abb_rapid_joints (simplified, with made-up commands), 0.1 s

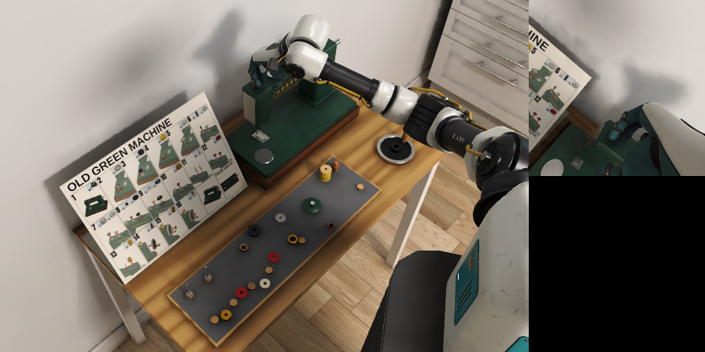R joints 20 52 87 36 -73 23, 495 -574 292, 1 0 -100, 90 -44 1, 28, tips 15 23 125, 23 68 125, 6 64 123, -10 40 66, -22 39 60. Torso joints 427. Base. Camera 261 391 1222, 15 -59 -80, -97 -24 0
MoveAbsJ [20.3,51.7,86.8,36.2,-73.5,23.0], v10, fine, tool0;
g_MoveTo 28.1;
Set_thumb [14.5,23.0,124.5];
Set_index [23.4,67.6,124.7];
Set_middle [5.6,64.5,123.5];
Set_ring [-9.8,40.4,65.8];
Set_little [-21.5,38.9,59.8];
Set_torso [426.6];
Set_base [0.0,0.0,0.0];

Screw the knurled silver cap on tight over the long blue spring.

MoveAbsJ [26.9,46.8,80.7,32.7,-74.6,17.9], v300, fine, tool0;
g_MoveTo 33.2;
Set_thumb [14.6,22.9,124.5];
Set_index [23.6,69.9,125.3];
Set_middle [6.6,72.7,125.8];
Set_ring [-9.9,40.4,65.3];
Set_little [-21.3,38.8,59.8];
Set_base [0.0,0.1,0.1];
